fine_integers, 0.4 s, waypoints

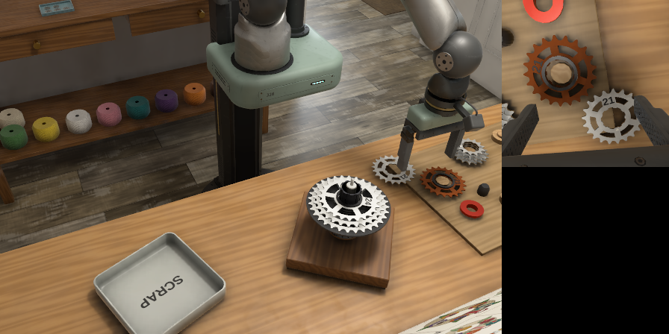R 571 109 66, 0 0 -100, -6 -100 0, 101. Base. Camera 1123 -512 711, -68 30 -66, 41 91 0
57070,10853,6604,-31388,869,-60,10074,0,0,0

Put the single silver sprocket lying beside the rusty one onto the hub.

52899,7714,5675,-31420,1078,83,10074,0,-1,0
